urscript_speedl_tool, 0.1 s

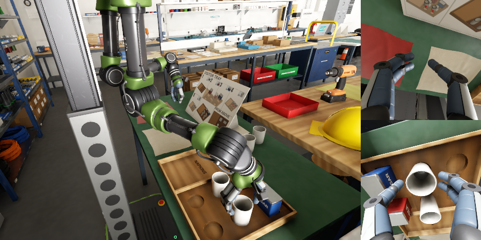R 164 500 388, 0 100 -1, -96 0 -28, 71, tips 0 -45 146, 12 43 146, -12 44 146. L -36 451 1095, 0 100 0, 55 0 -83, 27, tips 0 23 146, 12 -21 147, -12 -21 147. Base. Camera 579, -2 47 88, 100 4 0

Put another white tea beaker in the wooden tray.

speedl(in_tool([-0.035, -0.019, -0.128, 0.00, 0.01, -0.10]), a=5) # right
rq_move(95) # right
set_thumb([0.000, 0.000, 0.000]) # right
set_index([0.000, 0.000, 0.000]) # right
set_middle([0.000, 0.000, 0.000]) # right
speedl(in_tool([0.000, 0.000, 0.000, 0.00, 0.00, 0.00]), a=5) # left
rq_move(199) # left
set_thumb([0.000, 0.000, 0.000]) # left
set_index([0.000, 0.000, 0.000]) # left
set_middle([0.000, 0.000, 0.000]) # left
set_base([0.000, 0.000, 0.00])
